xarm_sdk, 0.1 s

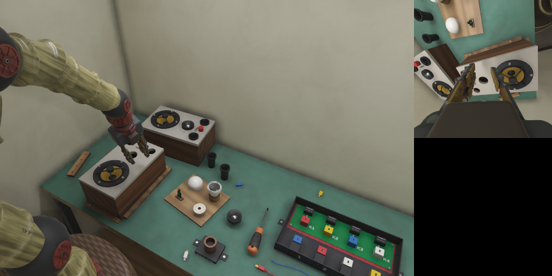R 455 183 209, 24 13 -96, -96 21 -21, 41. Base. Camera -30 -477 954, 61 45 -65, 59 -81 0
arm.set_servo_cartesian([454.9, 182.9, 208.9, -167.5, 9.8, -100.0])
arm.set_gripper_position(261)
base.move(0.0, 0.0, 0.0)

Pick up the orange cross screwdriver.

arm.set_servo_cartesian([472.6, 112.2, 215.3, -164.2, 5.4, -87.1])
arm.set_gripper_position(358)
